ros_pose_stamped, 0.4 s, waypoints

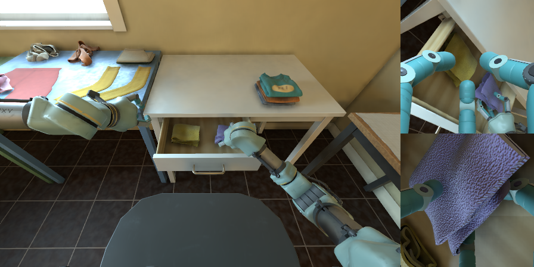R 585 -140 708, 61 0 -79, -79 1 -61, 56, tips 0 -36 147, 31 18 146, -31 18 147. L 510 202 930, 76 -15 -64, 63 -11 77, 30, tips 0 23 147, 19 -11 147, -19 -11 147. Base. Head 0 49. Camera 103 1 1294, 66 0 -75, 0 -100 0
right_pose: {position: {x: 0.5851, y: -0.1399, z: 0.7084}, orientation: {x: -0.668, y: 0.671, z: -0.227, w: 0.228}}
right_gripper: {position: 0.0556}
right_thumb: {thumb_x: 0.0000, thumb_y: -0.0358, thumb_z: 0.1470}
right_index: {index_x: 0.0311, index_y: 0.0184, index_z: 0.1464}
right_middle: {middle_x: -0.0306, middle_y: 0.0179, middle_z: 0.1470}
left_pose: {position: {x: 0.5096, y: 0.2020, z: 0.9304}, orientation: {x: 0.696, y: 0.579, z: 0.269, w: 0.329}}
left_gripper: {position: 0.0295}
left_thumb: {thumb_x: 0.0000, thumb_y: 0.0232, thumb_z: 0.1469}
left_index: {index_x: 0.0195, index_y: -0.0114, index_z: 0.1470}
left_middle: {middle_x: -0.0195, middle_y: -0.0112, middle_z: 0.1469}
base: {forward: 0.0000, left: 0.0000, turn_left: 0.000}
head: {pan: 0.001, tilt: 0.850}

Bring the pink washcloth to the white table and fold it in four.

right_pose: {position: {x: 0.5675, y: -0.1394, z: 0.7093}, orientation: {x: -0.678, y: 0.681, z: -0.196, w: 0.195}}
right_gripper: {position: 0.0560}
right_thumb: {thumb_x: 0.0000, thumb_y: -0.0359, thumb_z: 0.1470}
right_index: {index_x: 0.0317, index_y: 0.0181, index_z: 0.1464}
right_middle: {middle_x: -0.0307, middle_y: 0.0180, middle_z: 0.1470}
left_pose: {position: {x: 0.5096, y: 0.2020, z: 0.9303}, orientation: {x: 0.696, y: 0.579, z: 0.269, w: 0.329}}
left_gripper: {position: 0.0293}
left_thumb: {thumb_x: 0.0000, thumb_y: 0.0233, thumb_z: 0.1468}
left_index: {index_x: 0.0197, index_y: -0.0114, index_z: 0.1471}
left_middle: {middle_x: -0.0195, middle_y: -0.0111, middle_z: 0.1470}
base: {forward: 0.0001, left: 0.0000, turn_left: 0.000}
head: {pan: -0.001, tilt: 0.850}
